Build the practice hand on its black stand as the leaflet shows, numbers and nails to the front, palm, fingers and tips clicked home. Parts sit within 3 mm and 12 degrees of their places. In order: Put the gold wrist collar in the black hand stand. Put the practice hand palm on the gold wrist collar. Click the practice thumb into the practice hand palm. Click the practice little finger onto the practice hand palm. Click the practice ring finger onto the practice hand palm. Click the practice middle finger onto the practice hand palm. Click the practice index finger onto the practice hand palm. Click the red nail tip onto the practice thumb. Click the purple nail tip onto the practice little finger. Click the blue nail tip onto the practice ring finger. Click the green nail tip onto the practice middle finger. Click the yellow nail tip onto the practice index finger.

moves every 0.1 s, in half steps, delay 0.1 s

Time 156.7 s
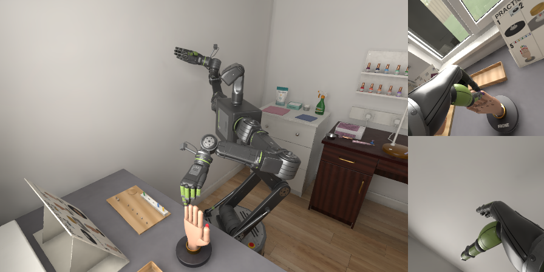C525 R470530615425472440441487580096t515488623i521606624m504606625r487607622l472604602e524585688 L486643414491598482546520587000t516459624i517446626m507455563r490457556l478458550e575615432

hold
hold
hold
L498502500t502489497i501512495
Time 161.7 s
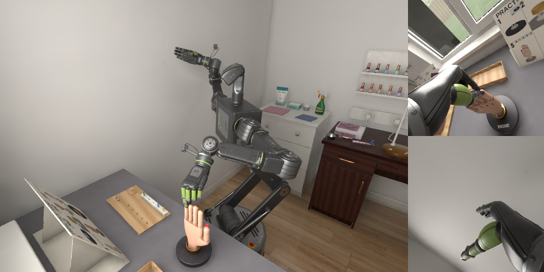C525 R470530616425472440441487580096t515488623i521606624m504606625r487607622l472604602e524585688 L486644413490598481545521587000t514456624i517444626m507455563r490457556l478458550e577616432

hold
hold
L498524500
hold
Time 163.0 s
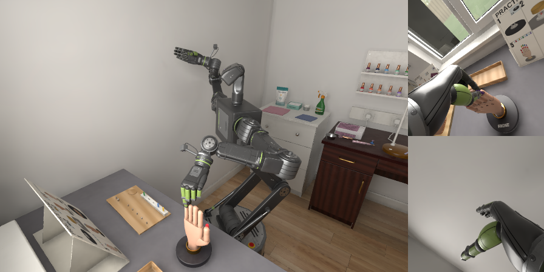C525 R470530615425472440441487580096t515488623i521606624m504606625r487607622l472604602e524585688 L486644413491598482545520587000t514456624i516444626m507455563r490457556l478458550e576615432

L503488504
Lt502490496i502512496
L500494500
hold
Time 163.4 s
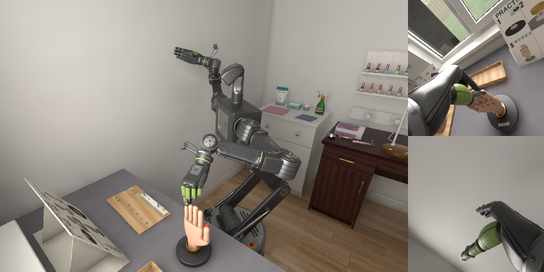C525 R470530615425472440442487580096t515488623i521606624m504606625r487607622l472604602e524585688 L487643414492598482546520587000t514457624i516444626m507455563r490457556l478458550e576615432

hold
L498486500i502511496
L498470502i502510496
L503464506t501490497
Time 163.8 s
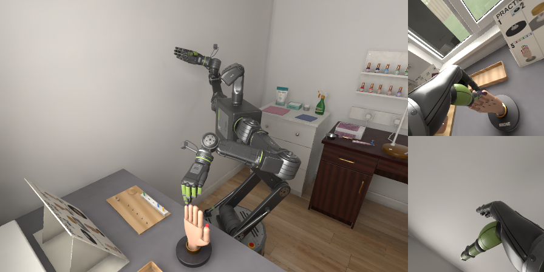C525 R470530615425472440441487580096t515488623i521606624m504606625r487607622l472604602e524585688 L487640414492598482545520587000t514457624i516445626m507455563r490457556l478458550e576615432

L510470512t501491497
L520482531
L525498550500502498500i501509497
L497518563497502496500
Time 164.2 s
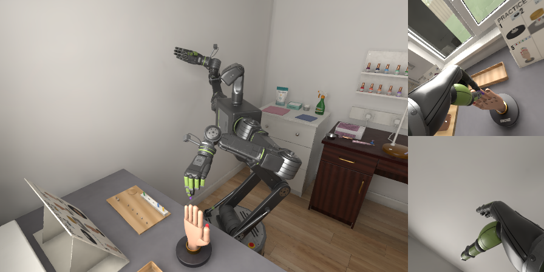C525 R470530615425472440441487580096t515488623i521606624m504606625r487607622l472604602e524585688 L490635419492598482546520587000t514457624i517445626m507455563r490457556l478458550e576615432

L457536568497504494500
L435546570497504492500
L429546569495504495500
L431544571495506495500e400478499
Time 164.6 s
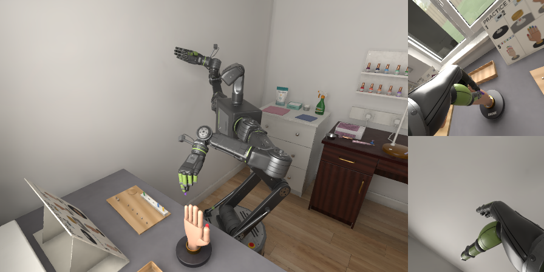C525 R470530615425472440441487580096t515488623i521606624m504606625r487607622l472604602e524585688 L479645435495598479549521585000t514457624i516444626m507455563r490457556l478458550e561612430

L433544571495506495500e395480506
L433542569495504495500e393488513
L433546569497504494500e392498521
L433546569495506495500e392502531
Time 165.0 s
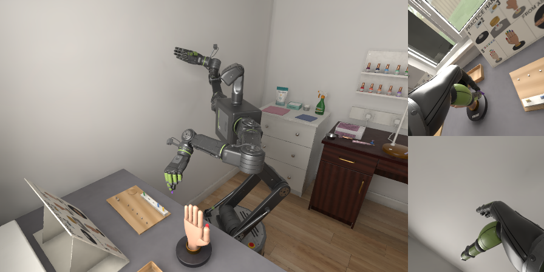C525 R470530615425472440441487580096t515488623i521606624m504606625r487607622l472604602e524585688 L467653448498597476553521582000t514457624i516444626m507455563r490457556l478458550e543609431

L433544569495506495500e395506539
L435544568495506495500e400510546
L436544566495504497500e407510551
L442544561497504496500e416502555
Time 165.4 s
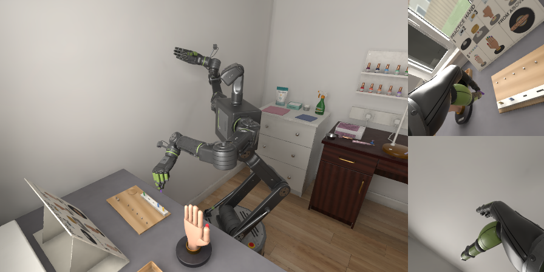C525 R470530615425472440441487580096t515488623i521606624m504606625r487607622l472604602e524585688 L452664463501596472557522579000t514457624i516444626m507455563r490457556l478458550e520610439

L448542554497504496500e432500550
L466544536498504498500
L481546522
L493548507
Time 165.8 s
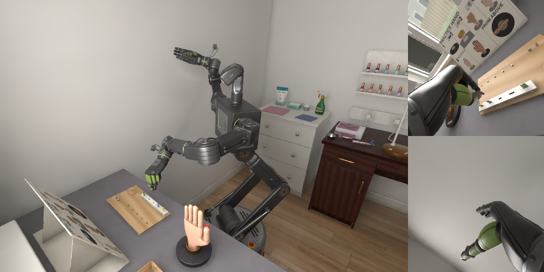C525 R469530616425472440441487580096t515488623i521606624m504606625r487607622l472604602e524585688 L442675473503595470559522577000t514457624i516444626m507455563r490457556l478458550e504613451

L498548500
L500544500
L502532500
L502518500
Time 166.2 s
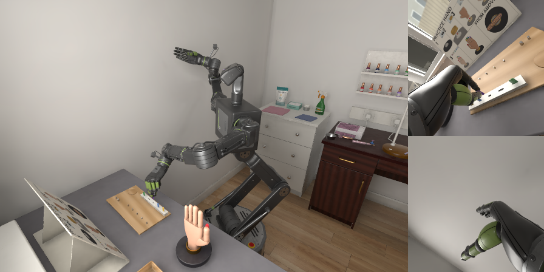C525 R470530615425472440441487580096t515488623i521606624m504606625r487607622l472604602e524585688 L442684473503595470559522577000t514457624i516444626m507455563r490457556l478458550e502617452

L500508500
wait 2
L502498498
hold
Lt500491496
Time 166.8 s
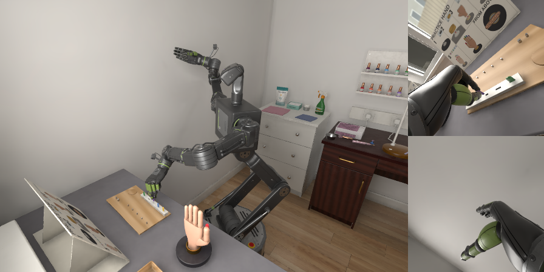C525 R470530616425472440441487580096t515488623i521606624m504606625r487607622l472604602e524585688 L442686473502596471559522577000t514457624i516444626m507455563r490457556l478458550e502618452

L500502500503498504500
L500506500507496507500
L500508500510494508500
L500506500510494508500
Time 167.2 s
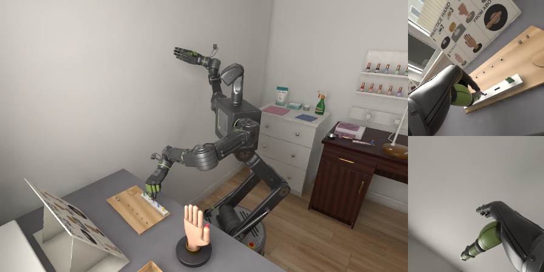C525 R470530616425472440441487580096t515488623i521606624m504606625r487607622l472604602e524585688 L441687474500596474557522579000t513457624i516444626m507455563r490457556l478458550e503619452

L500504500507498505500
hold
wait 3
L502500498
L501502496
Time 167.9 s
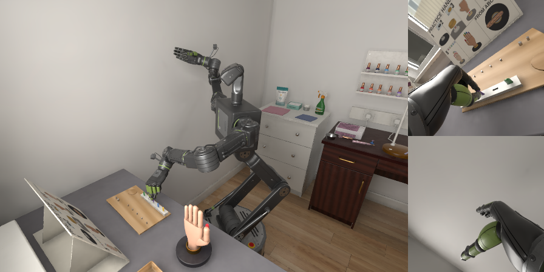C525 R470530616425472440441487580096t515488623i521606624m504606625r487607622l472604602e524585688 L441688474497597478555520581000t513457624i516444626m507455563r490457556l478458550e504620450

L501504496
L501504496
L501504496
L501504496
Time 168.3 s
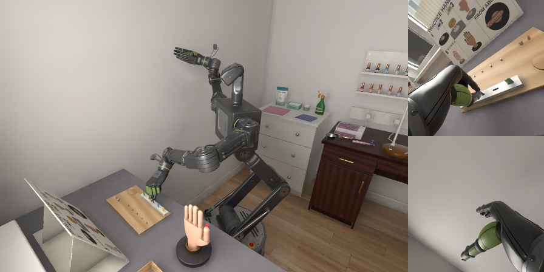C525 R470530616425472440441487580096t515488623i521606624m504606625r487607622l472604602e524585688 L441688473497597477555520581000t513457623i516444626m507455563r490457556l478458550e504620450

L502498500
L502498500
hold
hold
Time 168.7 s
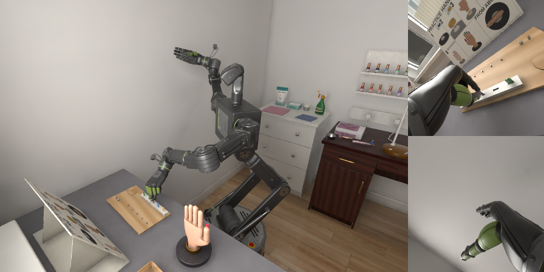C525 R470530616425472440441487580096t515488623i521606624m504606625r487607622l472604602e524585688 L441688473497597477555520581000t513457623i516444626m507455563r490457556l478458550e504620450

hold
hold
L502498498
L502496498
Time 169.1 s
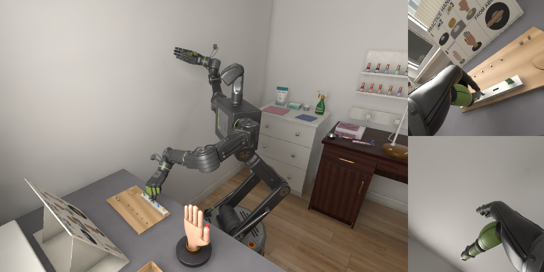C525 R470530616425472440441487580096t515488623i521606624m504606625r487607622l472604602e524585688 L441688473497597478555520581000t513457623i516444626m507455563r490457556l478458550e504620450

L500494498
hold
L500496498
hold
